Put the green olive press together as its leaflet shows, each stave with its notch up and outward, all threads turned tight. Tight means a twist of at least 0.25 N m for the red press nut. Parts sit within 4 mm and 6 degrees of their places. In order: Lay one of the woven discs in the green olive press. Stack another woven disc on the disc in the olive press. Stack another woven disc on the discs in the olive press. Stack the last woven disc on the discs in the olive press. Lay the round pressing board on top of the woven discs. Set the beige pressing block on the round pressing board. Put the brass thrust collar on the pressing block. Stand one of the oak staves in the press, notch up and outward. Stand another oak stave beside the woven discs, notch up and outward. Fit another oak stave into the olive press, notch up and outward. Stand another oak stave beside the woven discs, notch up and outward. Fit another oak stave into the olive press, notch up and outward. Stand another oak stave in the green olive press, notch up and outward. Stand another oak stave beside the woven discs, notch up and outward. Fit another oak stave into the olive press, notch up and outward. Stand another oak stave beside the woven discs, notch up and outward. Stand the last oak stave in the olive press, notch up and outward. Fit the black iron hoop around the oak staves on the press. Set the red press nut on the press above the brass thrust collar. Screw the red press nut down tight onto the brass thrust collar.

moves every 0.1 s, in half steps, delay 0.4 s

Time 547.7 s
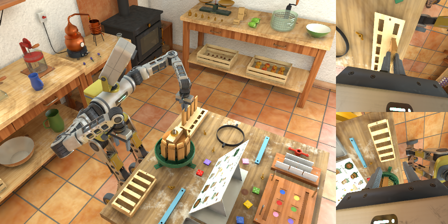C543 R435758465500600500413500550058e372732445 L517801583500600500413501549010e497742653

L431462399499476502500e520454405
L429472398499476502500e513456397
L428482397499476502500e507460389
L428490397500474500500e499468386
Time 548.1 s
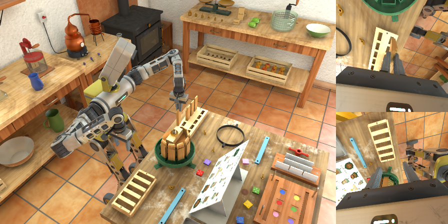C543 R435758465500600500413500550058e372732445 L506789568501600500407501538010e501733642

L429494395499474502500e490474384
L431496392497476500500e482480383
L440498394498476499500e474484387
L466502406500478500500e473496404
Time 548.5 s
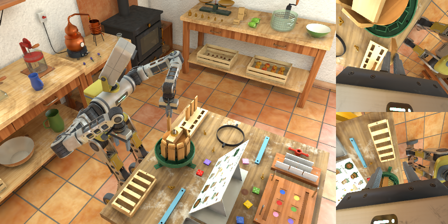C543 R435758465500600500413500550058e372732445 L490784546500600501402500520010e504724620

L496504419499480502500e479506429
L520504437497482500500
L530504455498484499500
L521502476498490499500
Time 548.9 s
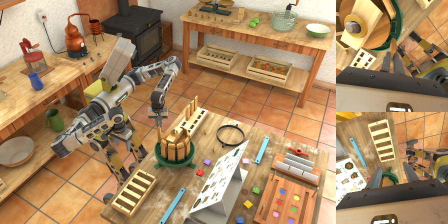C543 R435758465500600500413500550058e372732445 L476783524500600501400500502010e500719594

L510500493
L503500500
hold
L500502500
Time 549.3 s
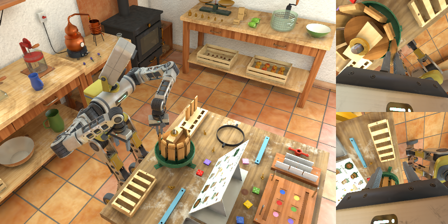C543 R435758465500600500413500550058e372732445 L479784512500600500401500490010e496721582

L500508500
L502518501502500501500
L500526500
L500528500
L500528500
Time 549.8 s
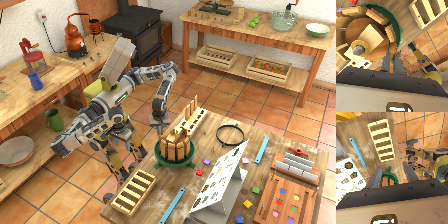C543 R435758465500600500413500550058e372732445 L479784512500600500401500489010e496721582

L500526500
L500516500
hold
L500502500
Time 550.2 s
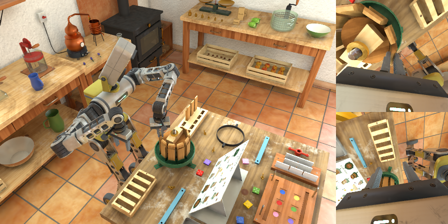C543 R435758465500600500413500550058e372732445 L480789512500600501401500489010e497724581

hold
L500502500500500500510
L498502499500500500507
hold
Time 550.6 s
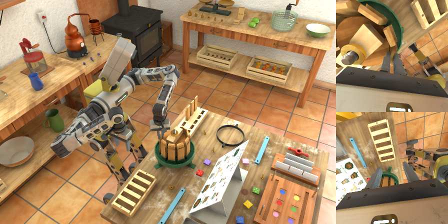C543 R435758465500600500413500550058e372732445 L480792512500600500401500489010e497725580

hold
hold
hold
hold
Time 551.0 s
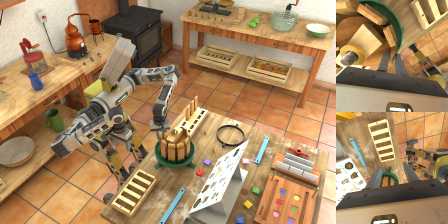C543 R435758465500600500413500550058e372732445 L479793511500600501401500489017e497725580

L499468502e492480504
L501442506500502500511e490468513
L512450524500506500500
L527478551500510500500
L544502581500516500500
L554516604500522500500e534510607
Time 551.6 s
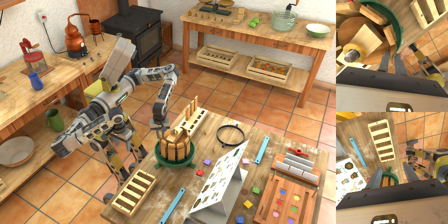C543 R435758465500600500413500550058e372732445 L479788512500600500401500489017e497724581

L558524615500524500500e528516617
L560524616500524500500e519520620
L560526616502524501500e510528621
L560526616502524501500e500532618
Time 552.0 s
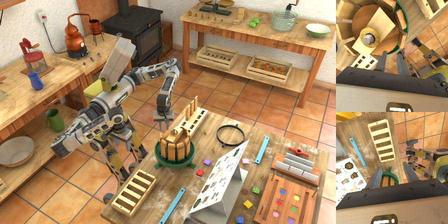C543 R435758465500600500413500550058e372732445 L486785524500600500400500499028e500721592

L558526618501524498500e490536616
L558524618501524498500e479538613
L560524616501526498500e471540607
L560524616500526500500e463540598
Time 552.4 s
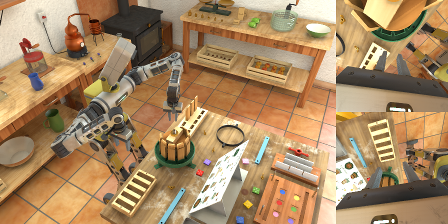C543 R435758465500600500413500550058e372732445 L499790549499600500401499517028e505726617

L558524612502524501500e460536585
L555522605501522498500
L544518584501518498500
L529512560501512498500
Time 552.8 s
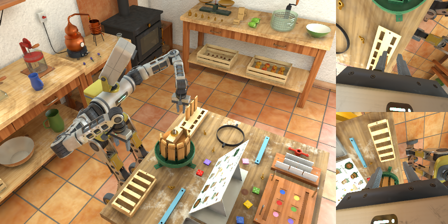C543 R435758465500600500413500550058e372732445 L513795574500600499406500535028e501734642

L517506531503506500500
L506502509
hold
hold
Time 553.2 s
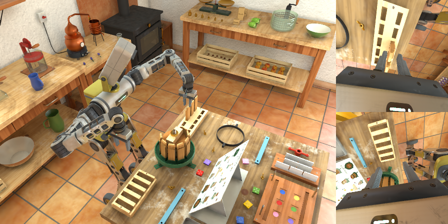C543 R435758465500600500413500550058e372732445 L523800594500600499412500548028e493742659

L500518500
L500536500
L500544500
L500538500
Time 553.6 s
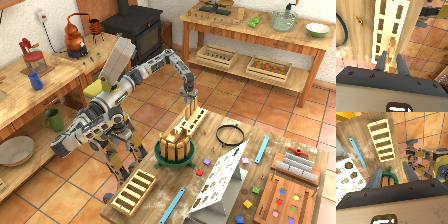C543 R435758465500600500413500550058e372732445 L524800596500600500413500550028e492743660

L500522500
hold
hold
L500500500498500499472
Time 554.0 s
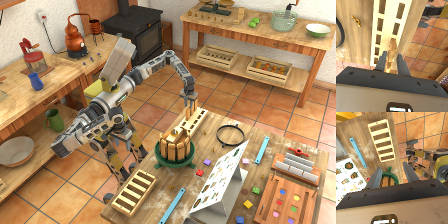C543 R435758465500600500413500550058e372732445 L524807596500600501413500549028e492745660

hold
hold
hold
hold
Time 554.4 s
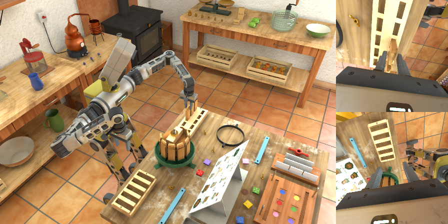C543 R435758465500600500413500550058e372732445 L524809596500600500413500549027e492745660

hold
L500470500
L498440496
L486432482e503472490
L472440461e512472481
L454452435e524468463
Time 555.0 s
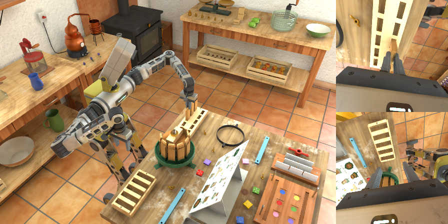C543 R435758465500600500413500550058e372732445 L524809596500600500413500549010e492745660

L439464415e532466449
L433470406e535460431
L431470402e534458423
L431470402e530456415
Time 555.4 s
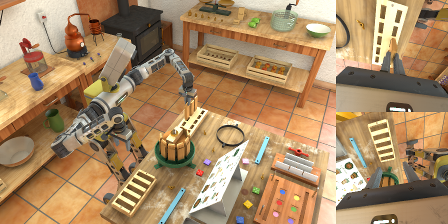C543 R435758465500600500413500550058e372732445 L522796592501600500413501549010e493741659

L430472404e525458408
L430476404e519460403
L430482401e513464394
L429488398e505468388
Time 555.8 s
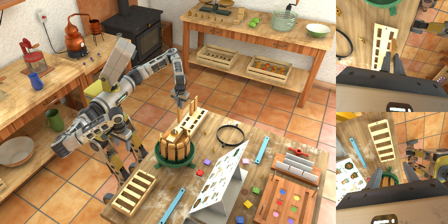C543 R435758465500600500413500550058e372732445 L508789573501600500413500549010e500733645

L430494401e498474388
L433496406e490480394
L443496413e486486403
L469500431e488496427
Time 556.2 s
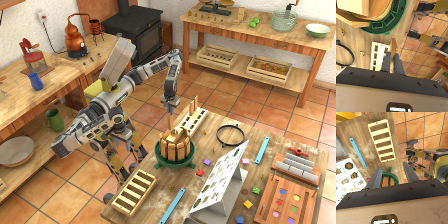C543 R435758465500600500413500550058e372732445 L492784553501600500413501549010e503724624

L500502450e492504454
L527504465e498510476
L539504475e503512487
L528504486
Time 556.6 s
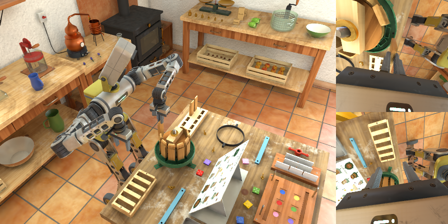C543 R435758465500600500413500550058e372732445 L478783533501600500413500549010e501719601

hold
hold
hold
L500502500
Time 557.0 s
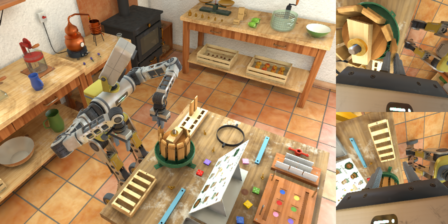C543 R435758465500600500413500550058e372732445 L481784525500600500413500549010e500721594

L499504502502502501500
L499508502
L500512500
L500520500
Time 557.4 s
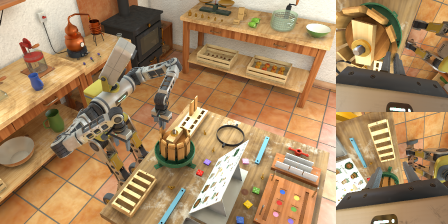C543 R435758465500600500413500550058e372732445 L482784524500600500413501550010e501721593

L499526502
L500528500
L500526500
L500518500
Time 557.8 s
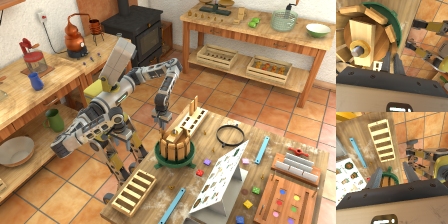C543 R435758465500600500413500550058e372732445 L482786524500600500414500550010e501722593

L500506500
hold
hold
L498500499500500500510
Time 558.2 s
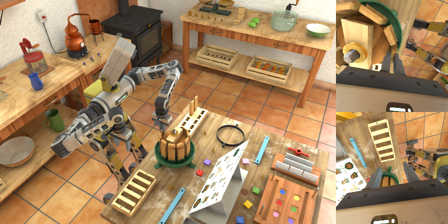C543 R435758465500600500413500550058e372732445 L482791524500600501414500550010e502725592

L497500500500500500507
hold
hold
hold
hold
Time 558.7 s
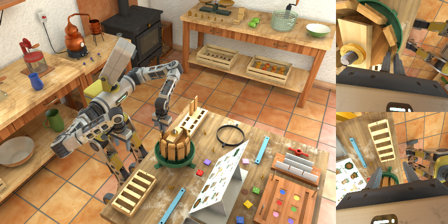C543 R435758465500600500413500550058e372732445 L482792524500600501414500550011e502725592

hold
L500472500
L502446504e491474511
L511448519e495474526
L521472539500500500511e503486545
L537498566e514502571
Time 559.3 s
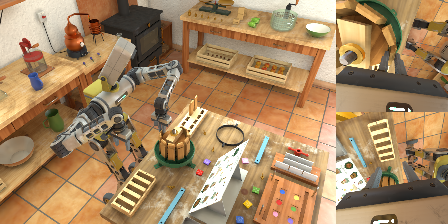C543 R435758465500600500413500550058e372732445 L482792524500600501414500550017e502725592

L550514589e517514593
L556522601e514522607
L558522602e506526608
L558522602e497528609
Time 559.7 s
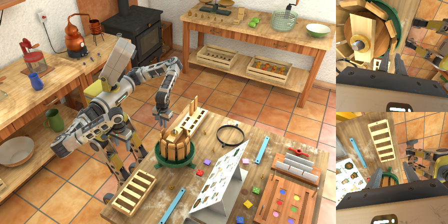C543 R435758465500600500413500550058e372732445 L484783528500600500413500550018e501721598

L559522603e489532607
L558522605e481536604
L558522605e474536596
L559522603e468536591
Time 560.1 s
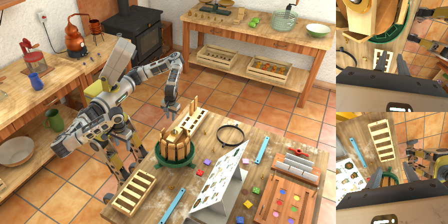C543 R435758465500600500413500550058e372732445 L496787548500600500414500550028e505725619

L559522603e464534580
L558522602
L558522602
L557522599
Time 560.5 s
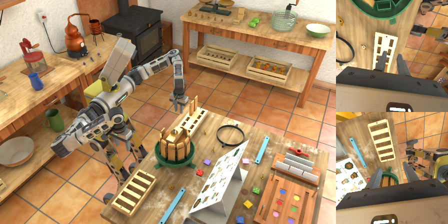C543 R435758465500600500413500550058e372732445 L509792570500600500414500550028e501733642

L552520593
L541514574
L528510552
L517506528
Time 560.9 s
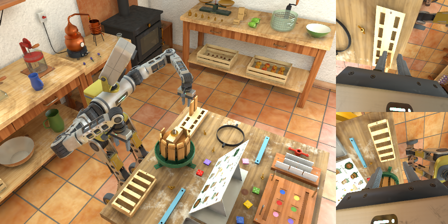C543 R435758465500600500413500550058e372732445 L522796592500600500414500550028e493741658

hold
hold
L500498497500498500500
hold
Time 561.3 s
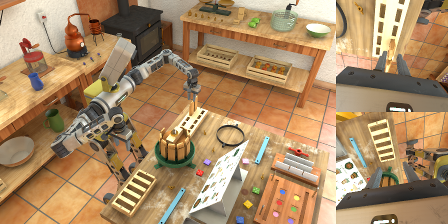C543 R435758465500600500413500550058e372732445 L531800608500600500414500550028e488746665

L500500500
L500504500
L500520500
L500536500
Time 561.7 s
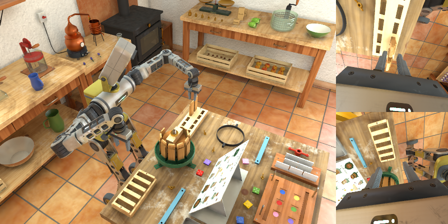C543 R435758465500600500413500550058e372732445 L532800609500600500413500550028e487746666

L500542500
L500538500
L498522499
hold
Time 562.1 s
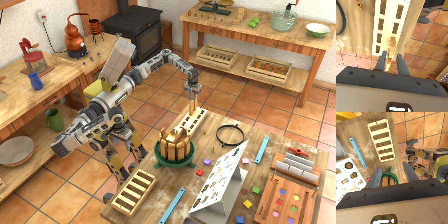C543 R435758465500600500413500550058e372732445 L532802609500600500413500550028e487746666

L500500500
L500500500500500500472
hold
hold
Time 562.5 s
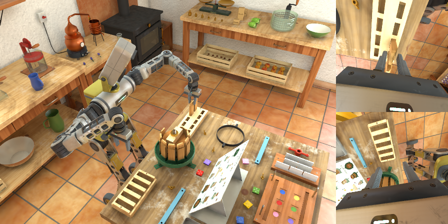C543 R435758465500600500413500550058e372732445 L532809609500600500413499550028e488748666

hold
hold
hold
L500468500
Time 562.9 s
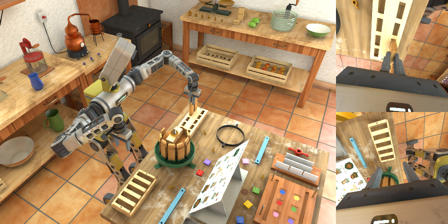C543 R435758465500600500413500550058e372732445 L532809609500600500413500550010e488748666

L498438496e497482500
L486432479498506499500
L473444457500512500500
L456458426500520500500
L445468405500526500500
L436474396500528500500e539464446
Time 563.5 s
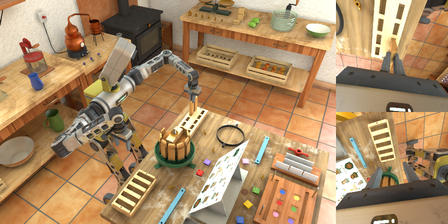C543 R435758465500600500413500550058e372732445 L531803609500600500413500550010e487746666

L433474393500528500500e540458435
L434474392500528500500e539454426
L434474392499528502500e537456412
L433476391499528502500e533460407
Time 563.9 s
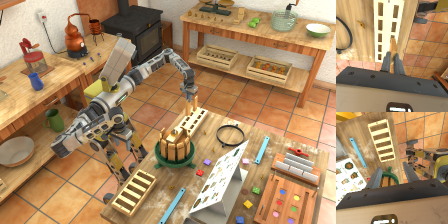C543 R435758465500600500413500550058e372732445 L523793595500600500421500561010e492741660

L433478391499528502500e528462398
L433482391499528502500e520466392
L439486393499528502500e512472389
L455494400498522499500
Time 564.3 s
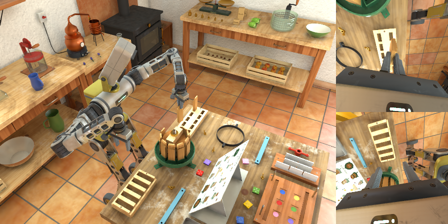C543 R435758465500600500413500550058e372732445 L508788572501600501435500576010e500732644

L474498412498516499500
L496502429
L511504446499504502500
L510504470
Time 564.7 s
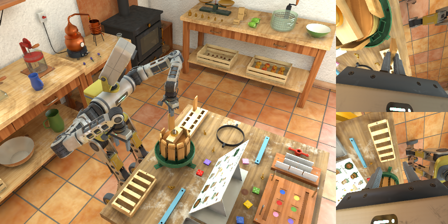C543 R435758465500600500413500550058e372732445 L494784549500600501452499588010e504724620

hold
L500498500
hold
L500500500
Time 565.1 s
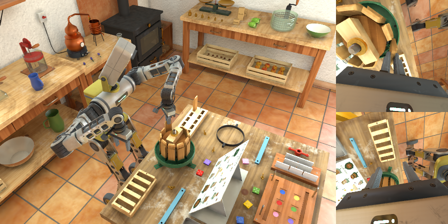C543 R435758465500600500413500550058e372732445 L491784534500600500459499591010e504724604

L502508501
L502516501
L500524500
L500528500e501506498
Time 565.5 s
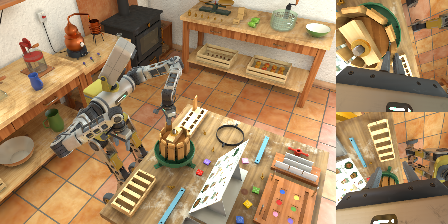C543 R435758465500600500413500549058e372732445 L491784532500600500459500591010e504725603

L500528500
L500526500
L500516500
hold
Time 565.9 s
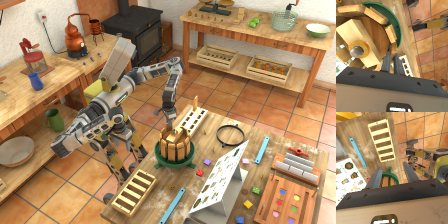C543 R435758465500600500413500550058e372732445 L492787532500600500459500591010e505726603

L500500500
hold
L500500500500500500510
L499500502500500500507
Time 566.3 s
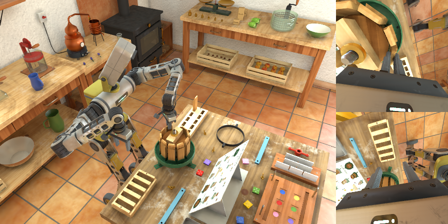C543 R435758465500600500413500550058e372732445 L492792533500600500459500591010e505728603

hold
L499500502
hold
hold
hold
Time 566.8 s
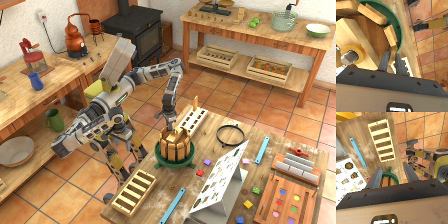C543 R435758465500600500413500550058e372732445 L491792533500600500459500591017e505728603

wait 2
L502470501
L504442505500498500511
L513450525500494500500
L525478552500488500500e500492556
L542504583500484500500e502502587
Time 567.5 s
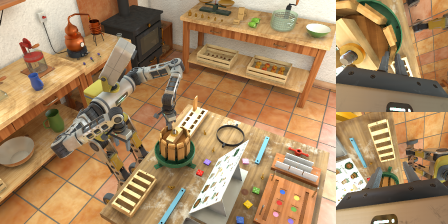C543 R435758465500600500413500550058e372732445 L491792533500600500459500591017e505728603

L554518604500478500500e499516607
L558524615500476500500e491528617
L558524618500476500500e482532612
L558524618503476500500e475534609
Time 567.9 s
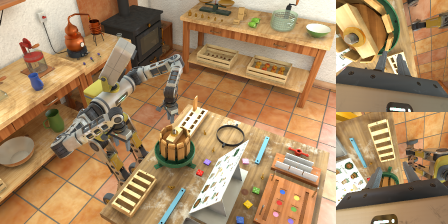C543 R435758465500600500413500550058e372732445 L495784540500600500454500589028e505725610

L558526618503476500500e468538601
L561526617500476500500e461540594
L561524617500476500500
L560524616501476498500
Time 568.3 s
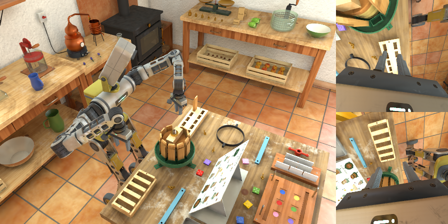C543 R435758465500600500413500550058e372732445 L508789565500600499439501579028e503730634

L560526616503476500500
L559524613502476501500
L554522607500476500500
L543518586501482498500
